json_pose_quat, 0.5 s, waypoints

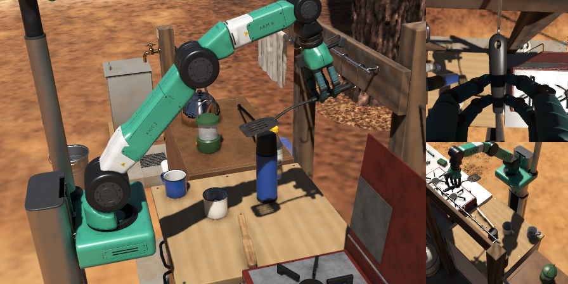R 670 9 528, 27 0 -96, 6 -100 1, 17, tips 18 -15 146, 18 18 146, -18 16 146, -18 -14 146. Camera 89 -1239 1072, 18 88 -45, 97 -23 -5
{"arm": {"position": [0.670, 0.009, 0.528], "rotation": [0.002, 0.990, 0.030, 0.138], "gripper": 0.017, "thumb": [0.018, -0.015, 0.146], "index": [0.018, 0.018, 0.146], "middle": [-0.018, 0.016, 0.146], "ring": [-0.018, -0.014, 0.146]}}

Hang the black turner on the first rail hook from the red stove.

{"arm": {"position": [0.692, 0.009, 0.488], "rotation": [0.003, 0.909, 0.025, 0.415], "gripper": 0.002, "thumb": [0.018, 0.009, 0.134], "index": [0.018, -0.017, 0.128], "middle": [-0.018, -0.018, 0.127], "ring": [-0.018, 0.019, 0.127]}}
